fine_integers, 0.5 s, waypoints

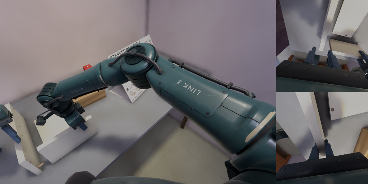R 488 72 100, 6 -17 -98, 93 37 0, 18. L 442 283 178, -20 -9 -97, 37 -93 1, 40. Base. Head -22 42. Camera 107 -31 578, 69 -28 -67, -37 -93 0
48837,7172,9978,16722,24743,-1609,1767,44215,28259,17842,30155,5801,-3372,3992,0,0,0,-3823,7330

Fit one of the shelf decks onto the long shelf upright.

48768,7188,9396,16735,24786,-1547,19,44208,28247,17849,30156,5801,-3372,3992,-5,-1,0,-3821,7325
